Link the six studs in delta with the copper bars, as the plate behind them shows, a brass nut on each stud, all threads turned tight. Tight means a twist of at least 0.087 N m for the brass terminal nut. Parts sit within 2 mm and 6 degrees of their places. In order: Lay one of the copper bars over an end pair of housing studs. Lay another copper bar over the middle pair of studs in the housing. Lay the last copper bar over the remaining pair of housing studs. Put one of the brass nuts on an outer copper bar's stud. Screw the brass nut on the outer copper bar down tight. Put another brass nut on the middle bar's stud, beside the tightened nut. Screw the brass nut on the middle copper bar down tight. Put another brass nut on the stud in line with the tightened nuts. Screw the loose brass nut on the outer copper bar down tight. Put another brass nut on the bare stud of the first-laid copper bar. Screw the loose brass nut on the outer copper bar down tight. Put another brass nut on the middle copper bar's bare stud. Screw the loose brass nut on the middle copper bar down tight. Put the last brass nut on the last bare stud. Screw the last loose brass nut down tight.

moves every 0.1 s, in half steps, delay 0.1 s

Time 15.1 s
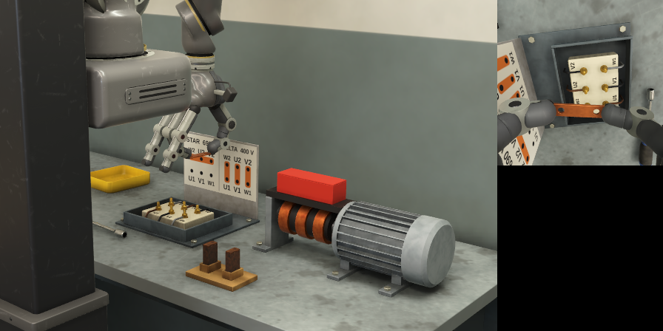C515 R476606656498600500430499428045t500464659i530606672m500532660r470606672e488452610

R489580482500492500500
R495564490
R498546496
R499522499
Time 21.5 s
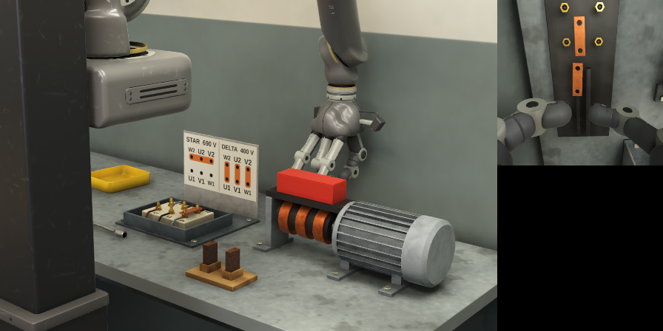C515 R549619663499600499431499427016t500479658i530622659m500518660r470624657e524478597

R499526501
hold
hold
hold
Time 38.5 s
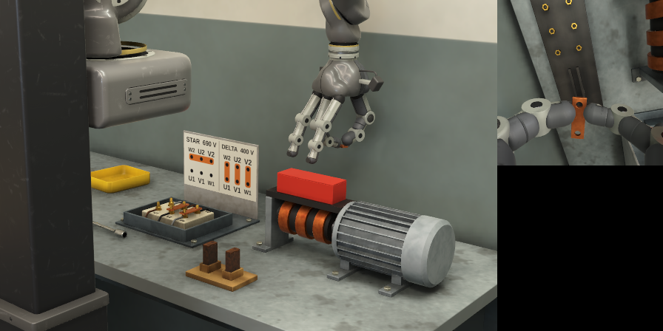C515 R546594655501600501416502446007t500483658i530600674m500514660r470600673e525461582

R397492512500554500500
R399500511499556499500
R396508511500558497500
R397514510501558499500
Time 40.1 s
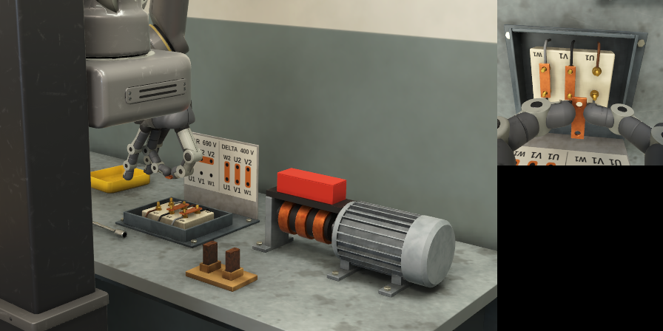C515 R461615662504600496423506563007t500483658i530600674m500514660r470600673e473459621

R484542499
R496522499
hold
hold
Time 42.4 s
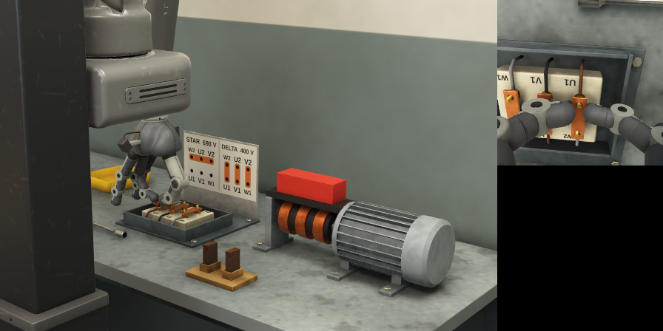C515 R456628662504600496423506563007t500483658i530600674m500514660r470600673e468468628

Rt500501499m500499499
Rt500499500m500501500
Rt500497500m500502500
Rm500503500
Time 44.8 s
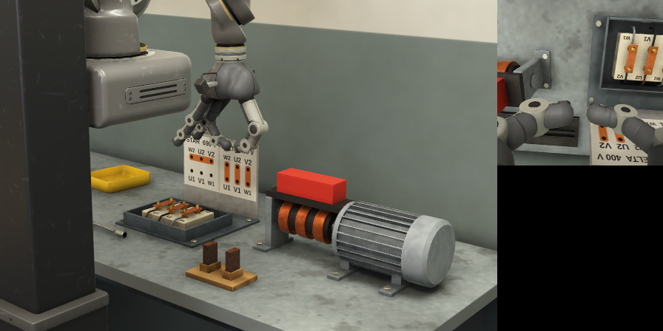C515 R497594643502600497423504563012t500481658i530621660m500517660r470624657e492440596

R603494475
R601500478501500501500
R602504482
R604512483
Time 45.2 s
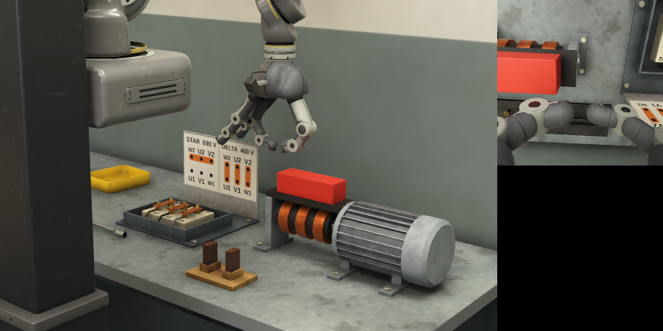C515 R520593637501600498423501564012t500481658i530622660m500517660r470624657e505442586

R604518486501500499500
R600526491503500500500
R597532493
R596540495
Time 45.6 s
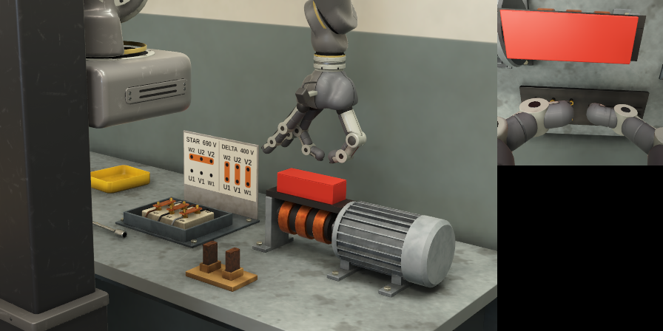C515 R546599634500600500423500564012t500481658i530622660m500517660r470624657e520452579

R593546498
R587556503
R580564504
R564570504
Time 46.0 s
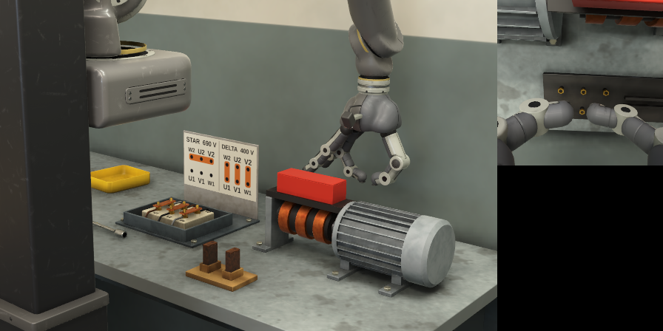C515 R563610634500600499423500564012t500481658i530622660m500517660r470624657e528464579

R547570505
R526560504501500499500
R510546504
R501524501
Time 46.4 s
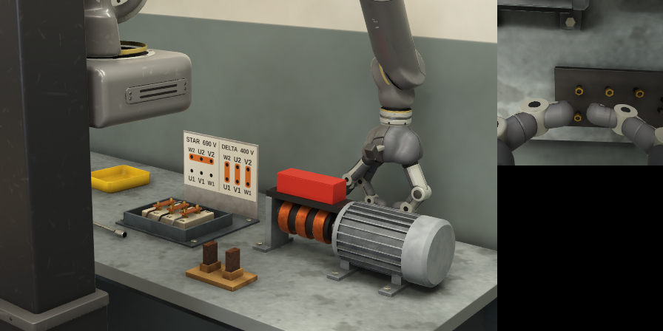C515 R573625634499600500423500564012t500481658i530622660m500517660r470624657e535482581

hold
R500498500
hold
R500502500
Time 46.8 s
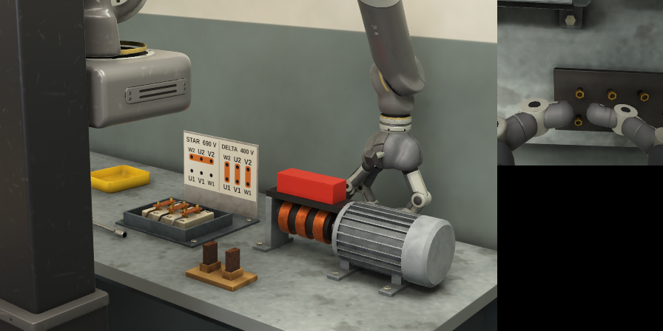C515 R572626634500600500423500564012t500481658i530622660m500517660r470624657e535482581

R500514500
R499524501
R499528501500502500500
R500526500
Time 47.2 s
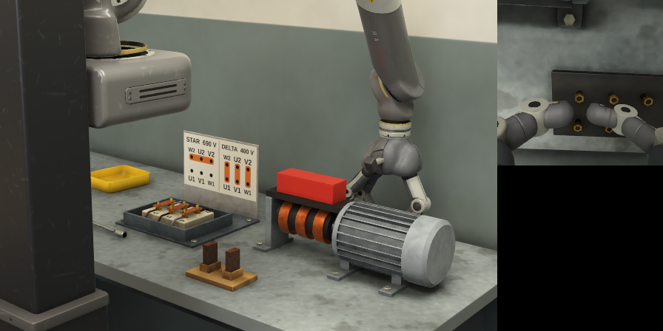C515 R572629634500600500423500564012t500481658i530622660m500517660r470624657e535484582

R501520499
R501516499
R500510500
R500506500
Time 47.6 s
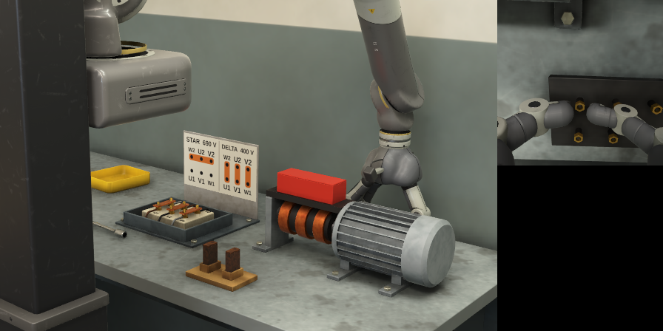C515 R573634634500600500424500565012t500481658i530622660m500517660r470624657e536488583

hold
hold
Rt500504500i500503497m500496500
Rt500505500m500495500
Rt500505500m500495500
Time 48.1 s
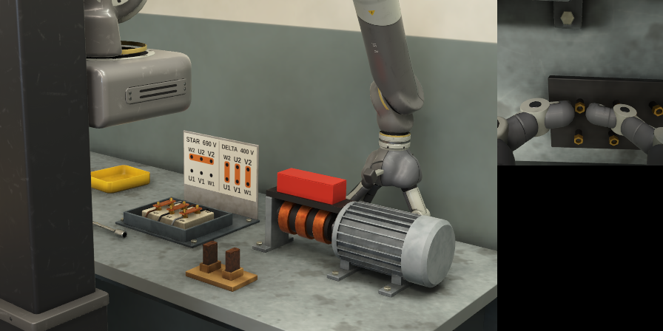C515 R573634634500600500424500565009t500483658i530621660m500515660r470624657e536489583

Rt500504500m500495500
Rt500504500m500495500
Rt500500499m500498499
Rt500501498i500501499m500495497r500496503
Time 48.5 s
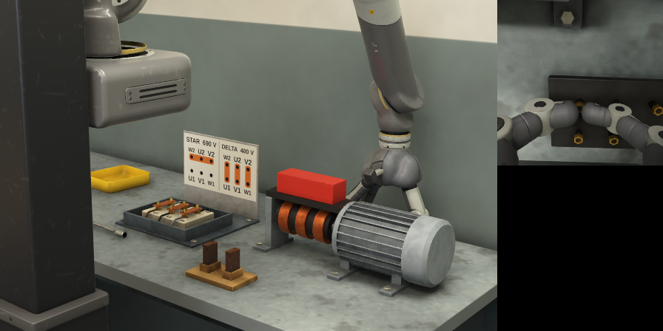C515 R573634634500600500424500565002t500486659i530621660m500512661r470624657e536489583

Rt500502497i500497502m500495496r500493506
Rt500504498i500495504m500494497r500492506
R500494500i500495504r500492506
R500488500i500498502r500492506
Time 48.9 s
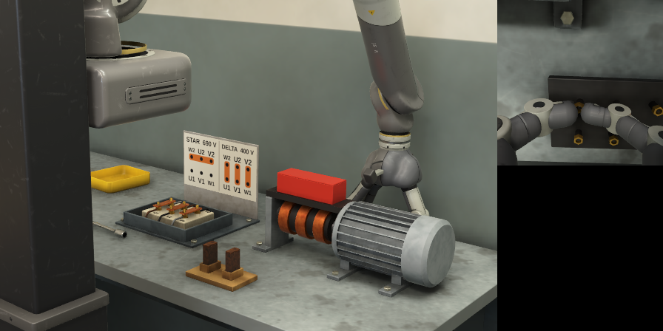C515 R573634634500600500424500565003t500485658i530614666m500511660r470617663e536489583

R500484500i500499501r500492505
R500482500r500492505
R500480500i500499501r500492505
R499480499r500493504e502488489
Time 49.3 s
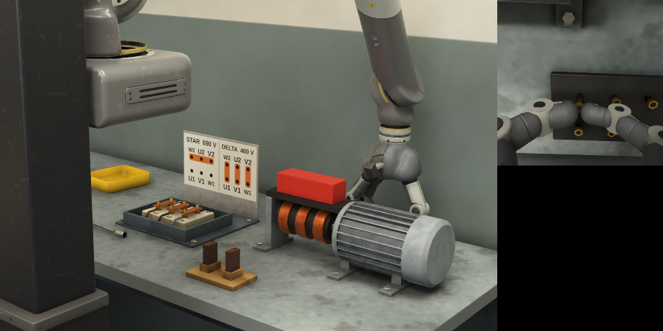C515 R573630634500600500424500565002t500485658i530611668m500511661r470606670e535485582

R500486500e504494490
Re500496497
hold
hold
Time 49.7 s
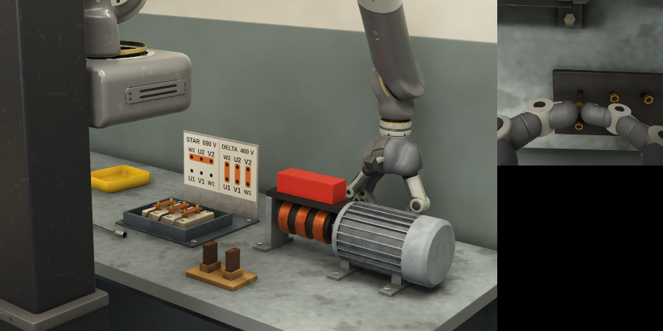C515 R573628634500600500424500565002t500485658i530611668m500511661r470601673e536484581

R494472497r500498501
R487440496
R469420496
R447414493
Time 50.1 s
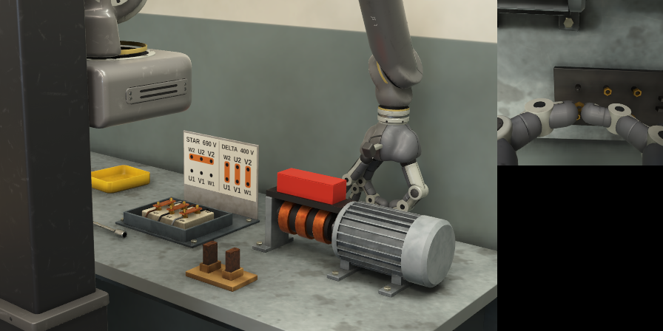C515 R571620634500600500424500565002t500485658i530611668m500511661r470600674e534478580

R432418492499498501500
R420428493
R411438498500498503500
R404448502500496503500
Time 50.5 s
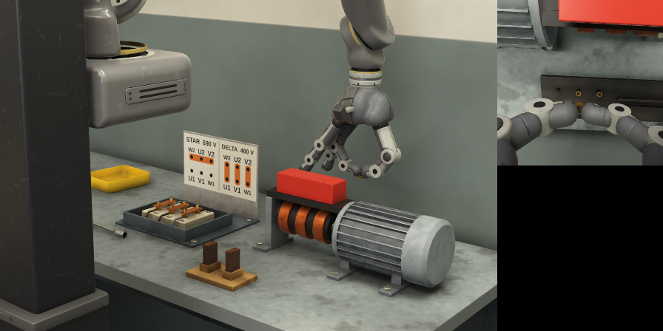C515 R552601633500600501423500563002t500485658i530611668m500511661r470600674e523455577

R400460504500496503500
R396470508500496503500
R394480513500496503500
R395488515500496503500
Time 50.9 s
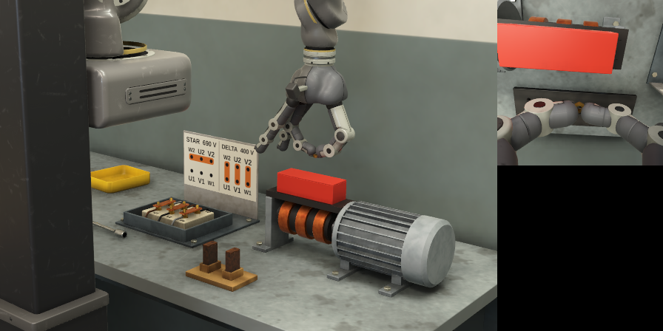C515 R532594635500600501421499561002t500485658i530611668m500511661r470600674e515446578

R395498521499496501500
R395508527499496501500
R398518532500496503500
R403526533500496503500
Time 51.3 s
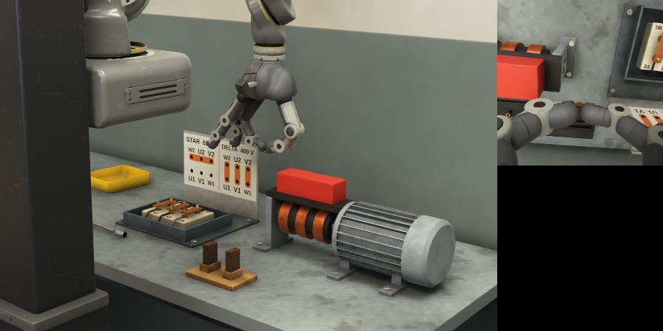C515 R509594640499600501419498559002t500485658i530611668m500511661r470600674e504441586

R407536535501496501500
R411544539
R419556540501498501500
R427566539
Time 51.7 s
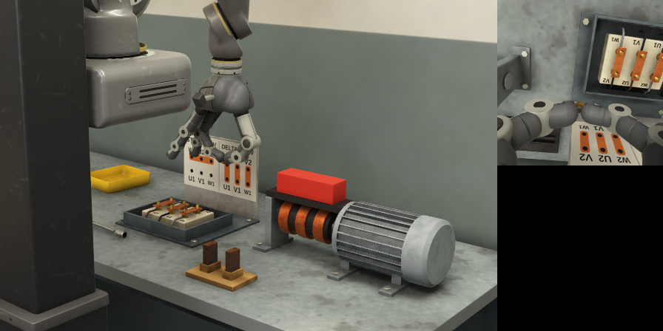C515 R488603649498600502418497557002t500485658i530611668m500511661r470600674e495446599

R442574534
R459576525
R477564514
R490546508
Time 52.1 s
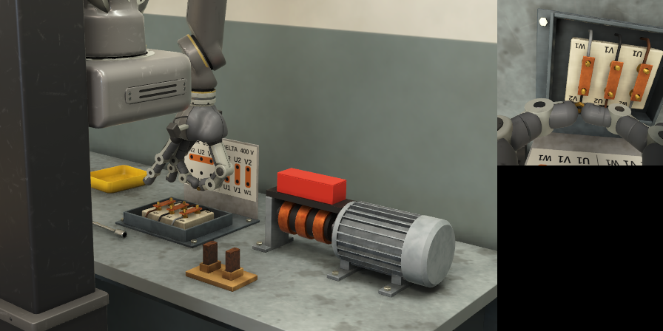C515 R476621656498600501418497557002t500486658i530611668m500511661r470600674e487461617

R497524503
hold
hold
hold
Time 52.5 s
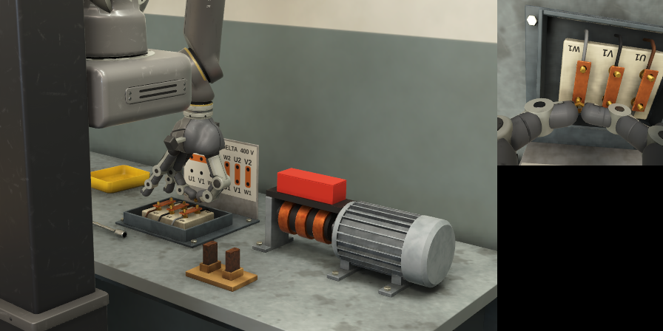C515 R476624656498600502418497557002t500486658i530611668m500511661r470600674e486463619

R501506499
R501510499
R500510500
R500508500
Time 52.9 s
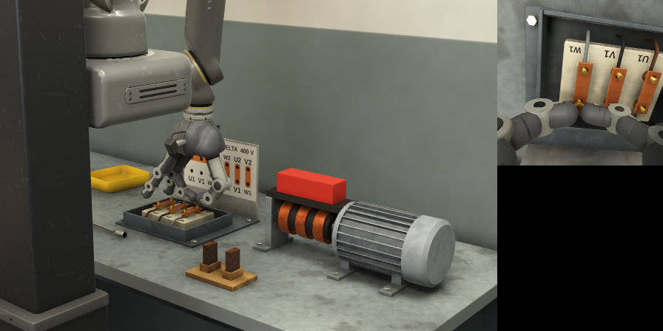C515 R476626656498600502418497557002t500486658i530611668m500511661r470600674e486464620

R500506500
R500504500
hold
hold
R500500500500534500500t500505497i500499500m500491495
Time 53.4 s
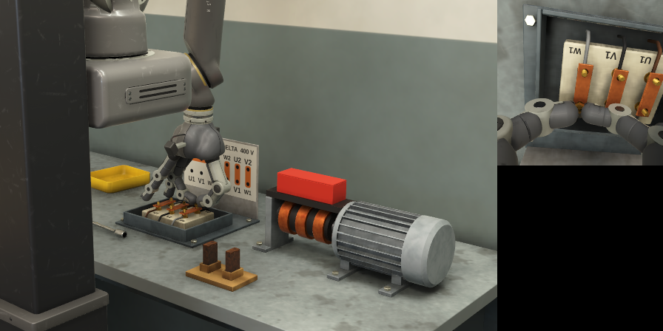C515 R476627656498600502418497557002t500486658i530611668m500511661r470600674e486465620

R501500501500568500500i500498501m500490494r500498501
R503500500500578500500i500496502r500496502
R503500500500576500500i500496503m500492496r500497501
R503500500500556500500t500501499i500500501m500497499r500501500
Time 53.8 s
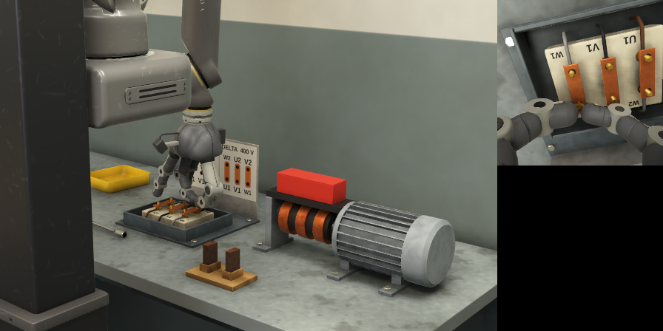C515 R476627656499600503454497589002t500486658i530608670m500511661r470597675e479464622

R503500500500534500500t500499500i500502499m500501500r500503499
R503500500500516500500t500498500m500502500
Rt500496500i500504497m500504500
R499500499t500498500r500505497
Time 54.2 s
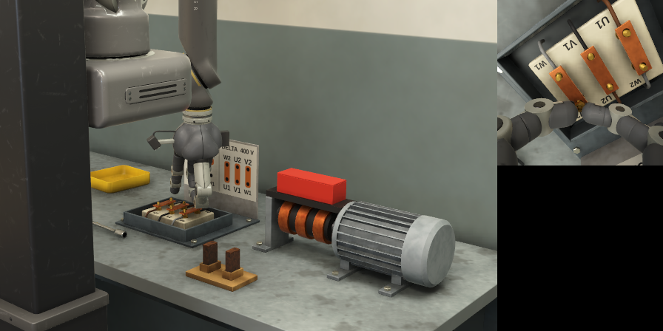C515 R477627656499600503476497597005t500485658i530607671m500513661r470600674e477464623

Ri500509494r500514491
Rm500500499r500516490
Ri500514489r500515490
R500500500500474500500r500511492
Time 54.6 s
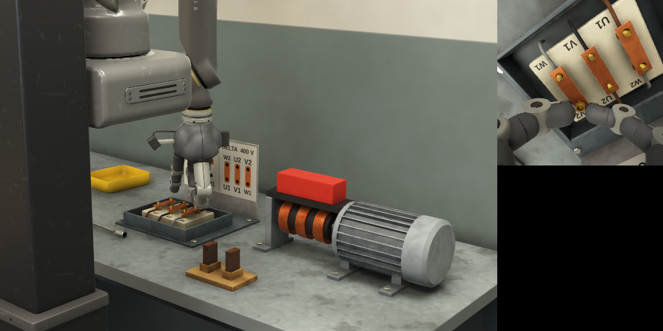C515 R476627656499600503475497597009t500483658i530612667m500515661r470611667e477464623

R499500499500428500500r500508494
R501500499500398500500i500504496r500505496
R500500500500390500500
R500500500500390500500i500503497r500501499
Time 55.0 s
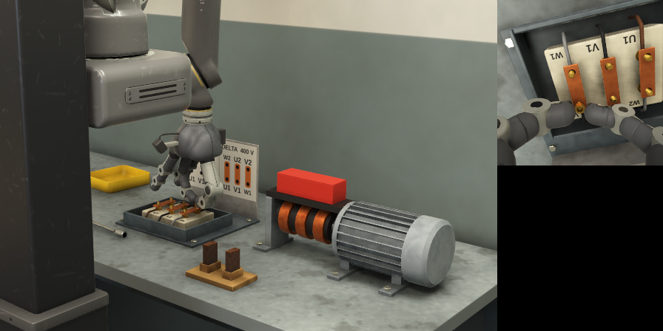C515 R476627656498600502434497575008t500483658i530622659m500515660r470624658e483465621

R500500500500390500500
R500500500500392500500
R500500500500394500500i500505496
R500500500500396500500r500502498
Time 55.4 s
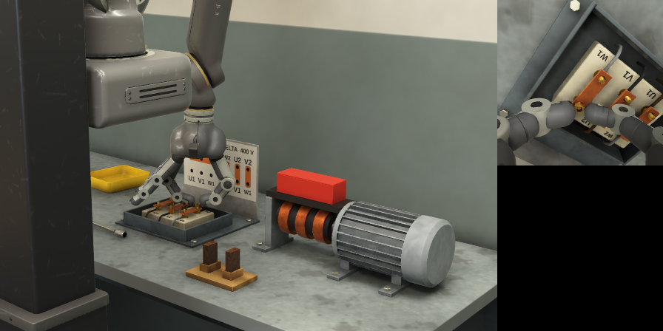C515 R476627656497600500400497499008t500483658i530622660m500515660r470623658e494468618

R501500499500398500500i500502498e539520487
R501500499500408500500t500505500m500495500
R501500501500434500500r500502498
R500500500500476500500t500505500m500495500
